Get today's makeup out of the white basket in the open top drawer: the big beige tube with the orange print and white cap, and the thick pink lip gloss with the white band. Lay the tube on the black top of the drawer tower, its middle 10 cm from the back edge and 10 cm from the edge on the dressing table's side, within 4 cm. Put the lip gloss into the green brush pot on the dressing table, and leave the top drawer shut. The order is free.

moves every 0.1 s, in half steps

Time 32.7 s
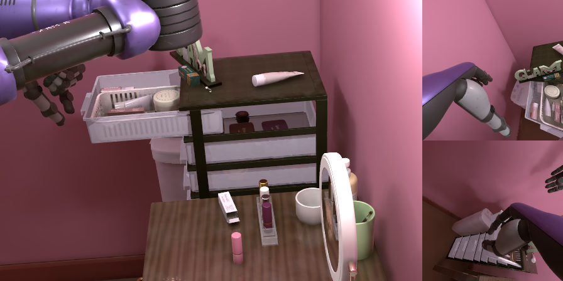C530 R399672600537592490525500597003t537556718i536610719m510562626r484558617l466558609e472590523 L416605660500600500430500428168t526519716i537318718m507317719r478316713l451319680e288565690

R533500500497500489500
R545500501496500484500
R558502500496500483500
R570502499495500478500i500502501
R579500499494500476500e509480482
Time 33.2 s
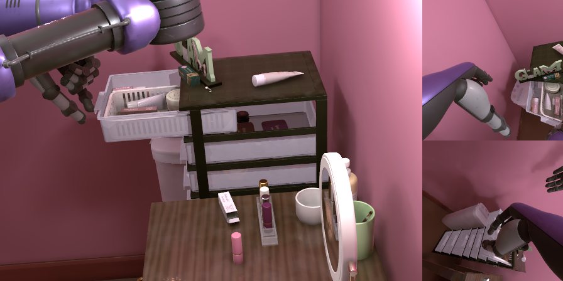C530 R413673601550586487524500597003t537556718i537609719m510562626r484558617l466558609e473586521 L416605660500600500430500428168t526519716i537318718m507317719r478316713l451319680e288565690

R579500499494502476500i500503501e508480484
R578500501496502476500i500503501e508488484
R579502499496502474500i499504501e508488485 Le513518499
R579502499496500476500
R576498501496500476500
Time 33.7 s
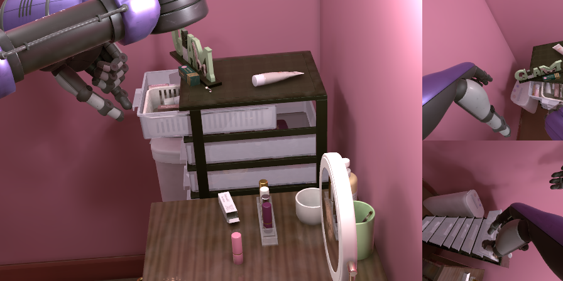C530 R436672601567572483524500597004t537556718i537611720m510562626r484558617l466558609e474580518 L416605660500600500430500428168t526519716i537318718m507317719r478316713l451319680e288566690

R570500499496502483500i499503501
R565500498499500487500i499502500e513494474
R556500498500500492500i499500500
R544498497i500499499
R533496498i501498499
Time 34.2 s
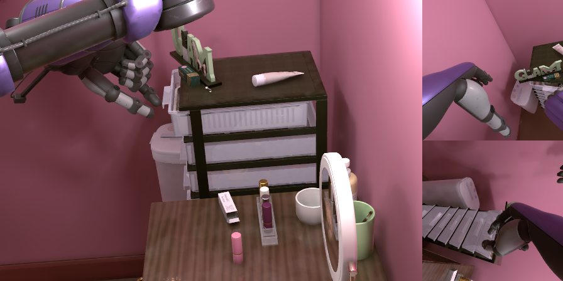C530 R452672601574564481525501597004t537556718i536611719m510562626r484558617l466558609e477577512 L416605660500600500430500428168t526519716i537318718m507317719r478316713l451319680e288566690

R525498498i501497499
R517500496i501499500
R511500497i501500501
R509500496i500501501
R509500498i499502501
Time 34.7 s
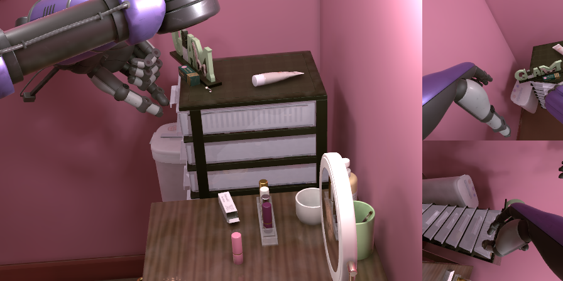C530 R457672601574564481524500597002t537556718i538608719m510562626r484558617l466558609e479577508 L416605660500600500430500428168t526519716i537318718m507317719r478316713l451319680e288566690

R509500498i498504501
R507500498i498506502
R507500498i498508502
R507498498i499510502
R511498499i499508501
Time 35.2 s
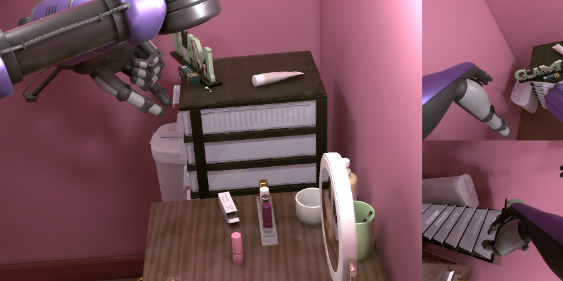C530 R458672601574565482524500597003t537556718i536609719m510562626r484558617l466558609e480577506 L416605660500600500430500428168t526519716i537318718m507317719r478316713l451319680e288566690

R513498499i500508501
Ri501509502
R511498497
Ri501509502
Ri500509502
